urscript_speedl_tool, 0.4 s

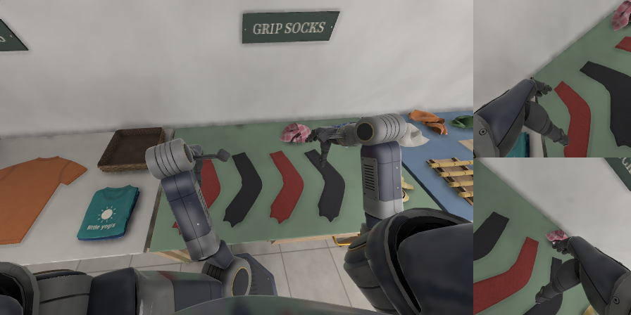R 292 451 381, 0 100 0, -12 0 99, 96, tips 15 -12 123, 21 105 124, 4 106 125, -13 106 122, -28 104 102. L -127 450 300, 0 100 0, 12 0 -99, 96, tips 15 12 123, 21 -106 124, 4 -106 125, -13 -107 122, -28 -104 102. Base. Camera 1492, 0 79 61, 100 0 0

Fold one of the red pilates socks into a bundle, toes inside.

speedl(in_tool([0.018, 0.068, 0.075, 0.01, 0.01, -0.08]), a=5) # right
rq_move(80) # right
set_thumb([0.001, 0.045, 0.002]) # right
set_index([0.000, -0.044, 0.002]) # right
set_middle([0.000, -0.044, 0.000]) # right
set_ring([0.000, -0.044, 0.000]) # right
set_little([0.002, -0.034, 0.014]) # right
speedl(in_tool([0.115, 0.039, 0.076, 0.00, 0.00, 0.27]), a=5) # left
rq_move(79) # left
set_thumb([0.000, -0.044, 0.002]) # left
set_index([0.000, 0.044, 0.002]) # left
set_middle([0.000, 0.044, 0.000]) # left
set_ring([0.000, 0.045, 0.000]) # left
set_little([0.002, 0.034, 0.014]) # left
set_base([0.000, 0.000, 0.000])
